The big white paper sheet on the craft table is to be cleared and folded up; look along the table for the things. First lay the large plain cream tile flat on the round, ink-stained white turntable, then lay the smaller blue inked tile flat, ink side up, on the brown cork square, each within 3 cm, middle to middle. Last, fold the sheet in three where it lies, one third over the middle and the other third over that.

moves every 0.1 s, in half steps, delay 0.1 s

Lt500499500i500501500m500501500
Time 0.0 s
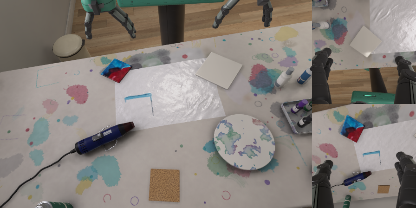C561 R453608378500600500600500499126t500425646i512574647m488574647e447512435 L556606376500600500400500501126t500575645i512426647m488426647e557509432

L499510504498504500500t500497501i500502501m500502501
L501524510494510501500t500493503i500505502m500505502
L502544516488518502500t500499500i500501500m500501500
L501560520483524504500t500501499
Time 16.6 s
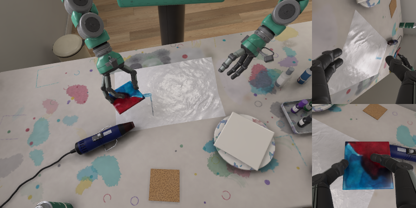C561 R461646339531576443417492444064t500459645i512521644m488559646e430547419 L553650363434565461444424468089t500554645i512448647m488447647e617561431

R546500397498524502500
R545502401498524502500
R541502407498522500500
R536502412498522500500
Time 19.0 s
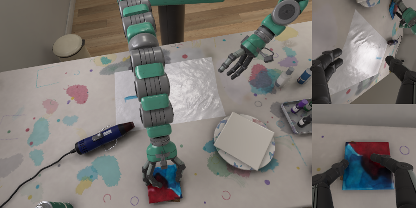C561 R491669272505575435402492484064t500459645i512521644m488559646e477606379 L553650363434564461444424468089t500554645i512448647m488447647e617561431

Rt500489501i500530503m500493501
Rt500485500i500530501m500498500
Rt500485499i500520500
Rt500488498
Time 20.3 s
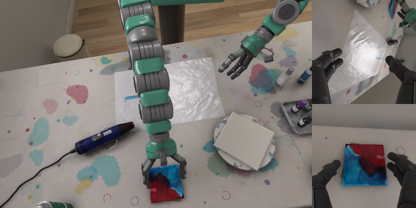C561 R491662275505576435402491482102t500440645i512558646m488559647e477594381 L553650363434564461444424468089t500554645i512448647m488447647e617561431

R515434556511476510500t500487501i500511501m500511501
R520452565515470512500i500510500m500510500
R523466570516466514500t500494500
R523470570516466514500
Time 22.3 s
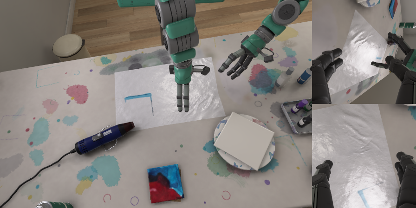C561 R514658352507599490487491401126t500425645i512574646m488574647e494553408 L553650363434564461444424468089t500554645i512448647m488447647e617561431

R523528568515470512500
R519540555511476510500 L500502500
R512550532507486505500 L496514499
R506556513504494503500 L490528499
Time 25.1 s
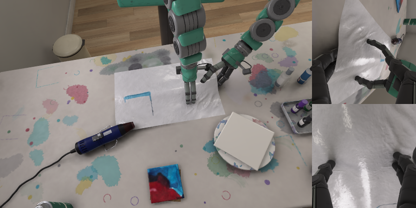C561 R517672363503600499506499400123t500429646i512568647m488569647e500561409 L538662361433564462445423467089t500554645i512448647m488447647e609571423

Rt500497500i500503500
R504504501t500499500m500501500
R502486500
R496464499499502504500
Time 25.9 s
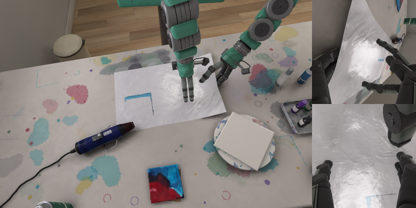C561 R514664363509600499506498400126t500424645i512574647m488574646e494553410 L537662361433564462445423468090t500555645i512448647m488447647e608571423

R442498498503498464500 L500500500
R444498499501498464500
R444498499499498464500
R444500499499498464500
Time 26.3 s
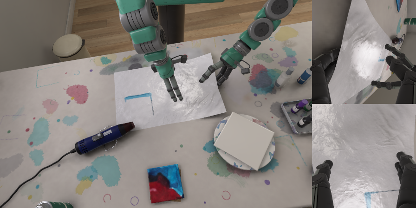C561 R502662363534594500507498400126t500425645i512574647m488574646e470550406 L537662361433564462444423468090t500555645i512448647m488447647e608571423

R442500496501496464500
R442500496501496462500
R444500497501496462500
R444504499501498462500
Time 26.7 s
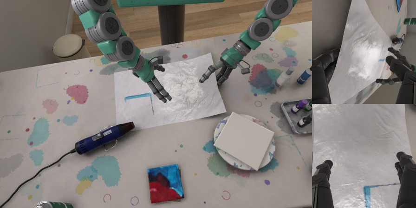C561 R491661362557582501508495400126t500425645i512574647m488574646e443557403 L537662361434564462444423468090t500555645i512448647m488447647e608571423

R444504499503498462500
R444504495501498464500 L500498500
R448516495501496466500 L496490501
R458532498500496472500 L490480501
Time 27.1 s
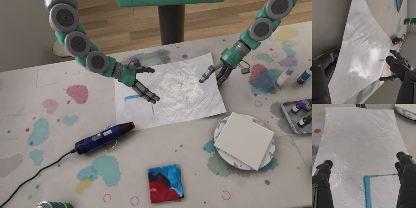C561 R479661362579562503508494401126t500425645i512574647m488574646e420574402 L537661361434564462444423468090t500555645i512448647m488447647e608570423

R474542499500498482500 L488474500
R492550501 L488474498
R498542500 L494482499
R500532500 L494492499
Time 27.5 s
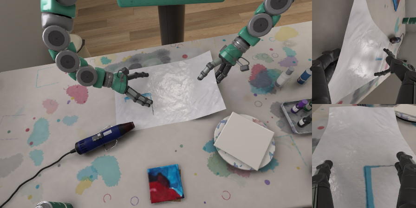C561 R474670361585553504509493401126t500425645i512574647m488574646e417586400 L535657361434564462444424468090t500555645i512448647m488447647e606566424

R500516500 L482488498
L464476497
L450464497
Rt500501501 L444458499
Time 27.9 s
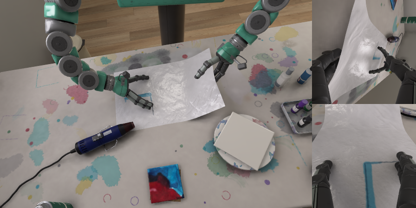C561 R474672361585553504509494401126t500424645i512574647m488574646e418588399 L531654361434564462444423468090t500555645i512448647m488447647e604564423

L440458494
L439460492t500496500i500503500m500502500
L435468491t500491500i500508500m500508500
R502506502t500501500 L431480491t500488500i500512500m500512500
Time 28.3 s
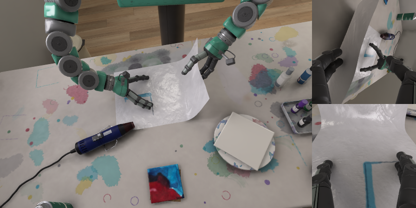C561 R474672361585553504509494401126t500424646i512574647m488574646e418588399 L519645360434565462444424468089t500554645i512448647m488448647e594556421

L428498492t500490500i500511500m500511500
L430512495i500505500m500505500
L440528498t500507500i500501500m500501500
L452538500t500498500i500507499m500507499
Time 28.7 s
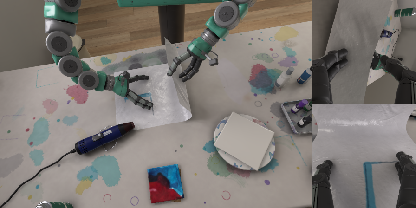C561 R474672361585553504509494401126t500425645i512574647m488574646e418588399 L503645358434565462444424468065t500542645i512460647m488459647e581558417

Rt500502501 L466540501t500498500i500501500m500502500
L475536503t500492500i500505500m500505500
L488522502t500497500i500498500m500498500
Lt500499500
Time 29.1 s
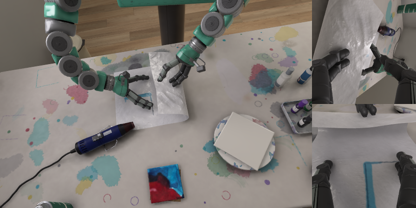C561 R474672361585553504509494401126t500425645i512574647m488574646e418588399 L497652358434564462444423468061t500541645i512463646m488462647e578564415

Rm500499501 Lm500498500
Li500499500
hold
L500502500
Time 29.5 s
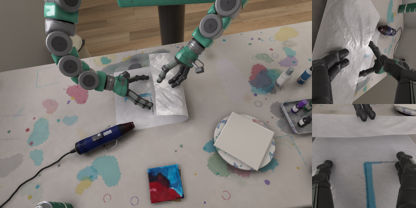C561 R474672361585553504509494401126t500425645i512574647m488574647e417588399 L496653358434564462444423468061t500540645i512461646m488461646e578565415

hold
hold
hold
hold
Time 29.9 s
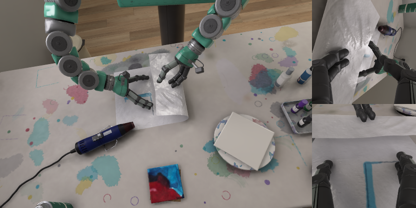C561 R474672361585553504509494401126t500425645i512574647m488574647e417587400 L496653358434564462444423468061t500540645i512461646m488461646e578565415

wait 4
R496486499
R488464498m500498500
R484434496m500499500
R484414496498498500500t500499500
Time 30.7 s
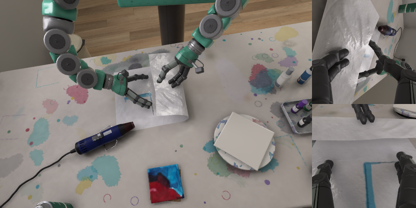C561 R473669361585553504509493401126t500426646i512574647m488573647e416585400 L496653358434564462444423468061t500540645i512461646m488461646e578565415

R487400494500496500500m500501500
R493398495500496500500
R516418498
R542442500500498502500
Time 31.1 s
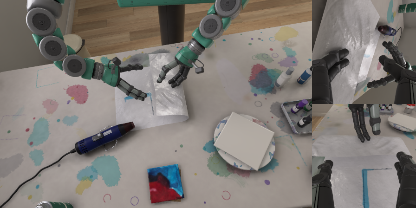C561 R471650360584554505511493401126t500425646i512574647m488574647e414571404 L496653358434564462444423468061t500540645i512461646m488461646e578565415

R566470503499498504500
R574492506499498504500
R572512506499500504500
R562530504499500504500
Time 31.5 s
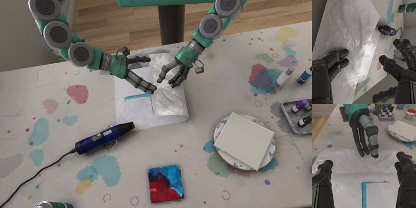C561 R482642361583556506512493401126t500425646i512574647m488574647e421563405 L496653358434564462444423468061t500540645i512461646m488461646e578565415

R540546505
R516558502
R502566498
R500568500
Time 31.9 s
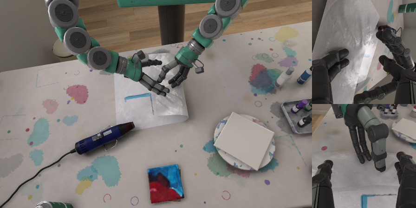C561 R491651361582557506512493401126t500425646i512574647m488574647e428567402 L496653358434564462444423468061t500540645i512461646m488461646e578565415

R500566500
R500562500
R500556500
R502548502
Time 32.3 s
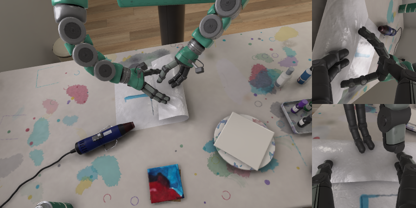C561 R491664361582557506512492401126t500425646i512574647m488574647e429578399 L496653358434564462444423468061t500540645i512461646m488461646e578565415

R500534502
R500524500 L502498500t500503500i500497500m500497500
R500514500 L510488501496506497500t500508500i500492500m500492500
R500510500500500502500 L520478501495512495500t500514500i500486500m500487500
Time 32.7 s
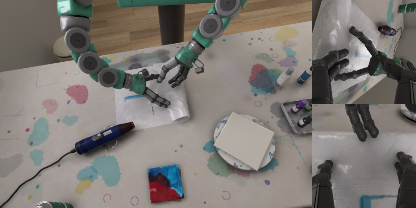C561 R491672361582557506512493401126t500424646i512574647m488574647e430584397 L497652358434564462444423468064t500541645i512460646m488460647e579564415

Rt500501500 L526472501491522491500t500517500i500483500m500483500
R500508502 L528474502487528488500t500517500i500482500m500482500
Rm500500499 L522482501486532486500t500518500i500483500m500482500
Rt500501500 L514488502485534488500t500516500i500488501m500487501
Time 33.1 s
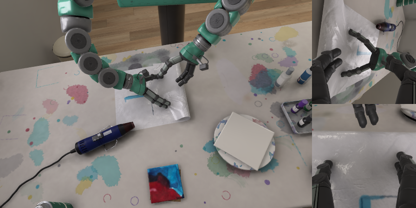C561 R491672361582557506512494401126t500424645i512574647m488574647e430584397 L501648359433566467436425481098t500558646i512443647m488443647e580558415

L508494501485534488500t500510500i500489500m500489500
L508496499486532486500t500505500
Rt500501500 L506498501486532486500m500497499
L502500502486532486500
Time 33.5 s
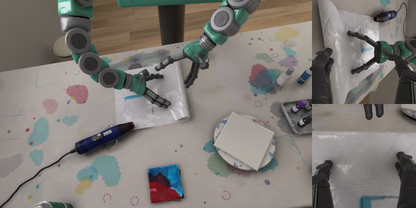C561 R491672361582557507512494401126t500425645i512574647m488574646e430584397 L504646359432569475428431505126t500574646i512427647m488427647e578553413

Rm500499501 L502502500483532488500
L500502500485534488500
L502502500486532486500
Rt500501501m500499501 L500502502486532486500
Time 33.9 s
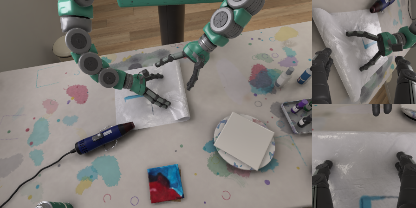C561 R491672361582557507512494401126t500425645i512574647m488575646e430584397 L504646360434573484426440529126t500575646i512426647m488426646e574551410

L497502504486532486500
L498502502484534486500
L498502498483532488500
L498504500485532488500
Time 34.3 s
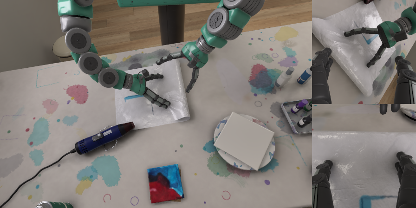C561 R491672361582557506512494401126t500425645i512574647m488574647e430584397 L504647361440579491431454555126t500575646i512426647m488426646e568549408

L498504502486532486500
L497506504486532486500
L498506502486532486500
L498506502486532486500
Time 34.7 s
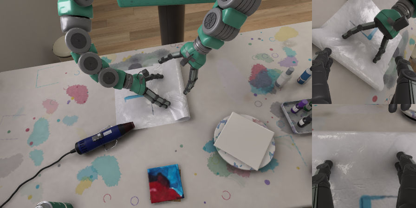C561 R491672361582557506512494401126t500425645i512574647m488574647e430584397 L504648361446584496442466574126t500575646i512426647m488426646e562547406

Rt500502501 L496506501484532486500
Rm500499500 L496506501484532486500
L498506502486532486500
L498508502486534486500
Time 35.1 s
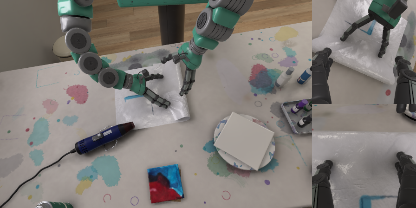C561 R491672361582557506512494401126t500425645i512574647m488574647e430584397 L503649361453588498456479587126t500575646i512426647m488426646e557546406

L498510502486534486500
L496510503486532486500
L496512503485532488500
L496516503485532488500
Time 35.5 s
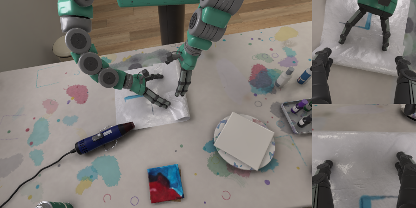C561 R491672361582557507512494401126t500425645i512574647m488574646e430584397 L503651362461592499477492597126t500575646i512426647m488426646e551545406

Rm500498501 L496530501485528488500
L496542501489524488500
L502556500493514493500
L508564501
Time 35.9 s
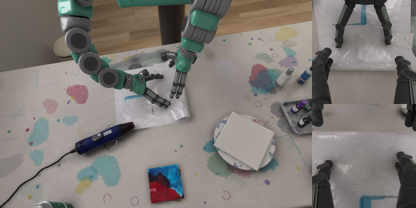C561 R491672361582557507512494401126t500425646i512574647m488574646e430584397 L502658362469595497499502600126t500575646i512426647m488426646e545549404

L518558502
L528546504
L538528503
L540516503e538514501
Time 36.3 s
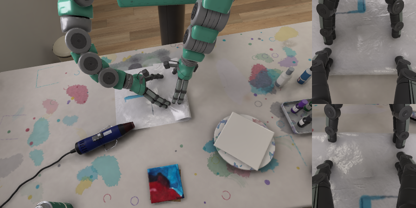C561 R491672361582557507512494401126t500425645i512574647m488574646e430584397 L506668363469595497499503600126t500575646i512426647m488426646e547554402

L528512504e528510502
L514512502
L506514501
L502514500
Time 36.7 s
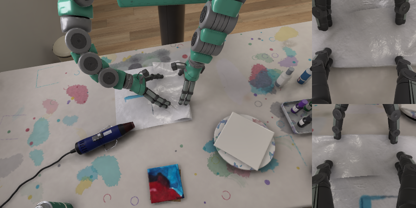C561 R491672361582557507512494401126t500425646i512574647m488574646e430584397 L511671363469595496498503600126t500575646i512426647m488426646e553557401

Lt500500499
L502510502m500501501
hold
hold
